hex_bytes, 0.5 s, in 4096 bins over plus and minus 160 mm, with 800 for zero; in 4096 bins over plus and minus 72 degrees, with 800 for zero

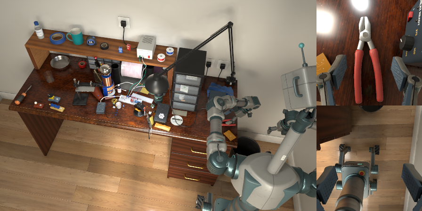R 755 1373 890, 2 98 17, 99 1 -16, 96. L 513 1504 1095, -60 80 2, 3 0 100, 70. Base. Camera 1560, 2 78 62, 100 -3 0

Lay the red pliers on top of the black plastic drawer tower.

7FE7FA7FE8008008000008517C680E8427C87B0447800800800
